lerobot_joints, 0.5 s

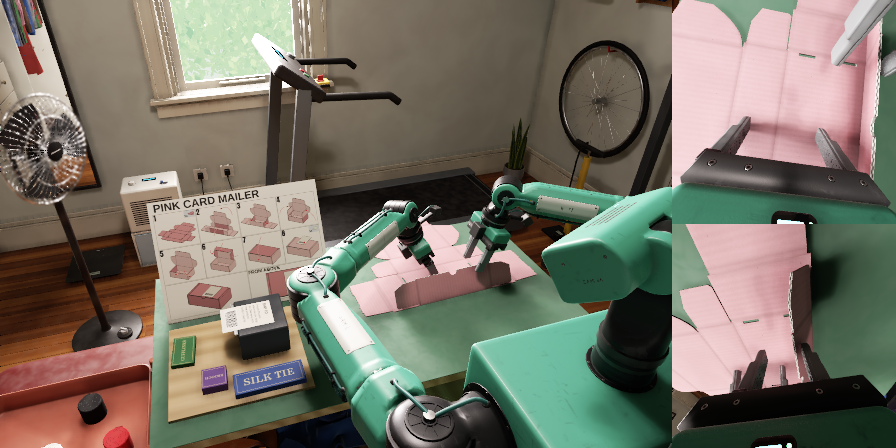R joints 90 42 -88 94 -82 78 -40, 634 -172 65, 4 27 -96, -100 -2 -5, 50. L joints 84 10 -86 64 100 -68 -40, 705 -75 18, 0 -45 -90, -100 -1 0, 96. Torso joints 573. Base. Camera -248 456 844, 81 -23 -54, -28 -96 -2
{"right_j1.pos": 90.1, "right_j2.pos": 42.4, "right_j3.pos": -88.2, "right_j4.pos": 94.3, "right_j5.pos": -82.3, "right_j6.pos": 78.2, "right_j7.pos": -40.4, "right_grip.pos": 45, "left_j1.pos": 83.6, "left_j2.pos": 10.4, "left_j3.pos": -86.2, "left_j4.pos": 63.8, "left_j5.pos": 99.6, "left_j6.pos": -68.5, "left_j7.pos": -39.5, "left_grip.pos": 87, "t1.pos": 573.1, "forward.pos": 0.0, "left.pos": 0.0, "turn_left.pos": 0.0}

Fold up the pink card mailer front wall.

{"right_j1.pos": 89.3, "right_j2.pos": 41.2, "right_j3.pos": -88.5, "right_j4.pos": 91.5, "right_j5.pos": -83.1, "right_j6.pos": 77.7, "right_j7.pos": -42.0, "right_grip.pos": 41, "left_j1.pos": 82.7, "left_j2.pos": 9.9, "left_j3.pos": -86.9, "left_j4.pos": 63.3, "left_j5.pos": 99.2, "left_j6.pos": -68.2, "left_j7.pos": -40.1, "left_grip.pos": 87, "t1.pos": 572.0, "forward.pos": 0.0, "left.pos": 0.0, "turn_left.pos": 0.0}
